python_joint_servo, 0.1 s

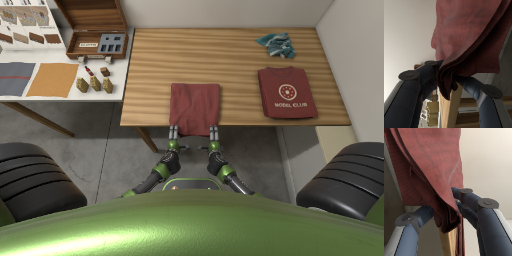R joints -37 -24 89 -42 -38 65, 434 -113 12, 99 0 -14, 14 0 99, 3, tips 0 -10 147, 12 9 148, -12 10 148. L joints -41 -22 88 -42 -40 67, 440 93 14, 99 -1 -14, -14 0 -99, 1, tips 0 11 146, 12 -7 147, -12 -6 148. Torso joints 706. Base. Head 0 68. Camera 88 0 886, 37 0 -93, 0 -100 0
right.servo_j([-0.652, -0.415, 1.557, -0.732, -0.658, 1.138])
right.gripper.move(0.003)
right.move_thumb(0.000, -0.010, 0.147)
right.move_index(0.012, 0.009, 0.148)
right.move_middle(-0.012, 0.010, 0.148)
left.servo_j([-0.707, -0.381, 1.541, -0.740, -0.700, 1.167])
left.gripper.move(0.001)
left.move_thumb(0.000, 0.011, 0.146)
left.move_index(0.012, -0.007, 0.147)
left.move_middle(-0.012, -0.006, 0.148)
torso.move(0.706)
base.move(0.000, 0.000, 0.000)
head.move(-0.002, 1.187)

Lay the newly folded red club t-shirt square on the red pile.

right.servo_j([-0.643, -0.425, 1.599, -0.700, -0.678, 1.094])
right.gripper.move(0.000)
right.move_thumb(0.000, 0.023, 0.126)
right.move_index(0.012, -0.017, 0.134)
right.move_middle(-0.012, -0.016, 0.134)
left.servo_j([-0.700, -0.389, 1.579, -0.713, -0.719, 1.127])
left.gripper.move(0.000)
left.move_thumb(0.000, -0.020, 0.127)
left.move_index(0.012, 0.018, 0.134)
left.move_middle(-0.012, 0.021, 0.133)
head.move(-0.002, 1.184)
